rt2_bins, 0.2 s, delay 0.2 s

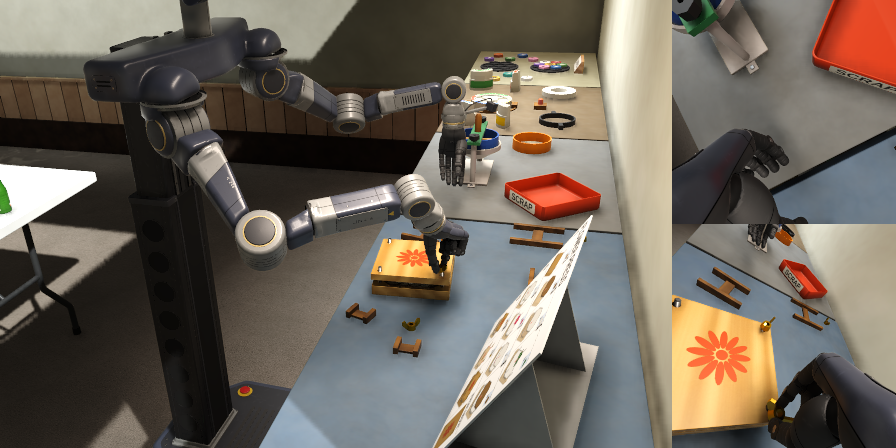R 587 -57 941, 0 2 -100, 42 91 2, 4, tips 15 33 124, 16 59 125, 7 45 63, -10 43 56, -22 42 51. L 553 403 962, 11 -67 -73, 9 -73 68, 60, tips 15 -9 125, 21 -84 125, 4 -84 125, -12 -84 122, -27 -87 109. Base. Camera 800 -1313 1658, -30 85 -44, 95 31 -5

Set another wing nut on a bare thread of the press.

0 128 128 123 127 129 123 255 128 128 128 128 128 128 128 128 128 128 128 128 128 128 128 128 128 128 128 128 128 96 128 128 128 128 128 128 128 128 128 128 128 128 128 128 128 128 128 128
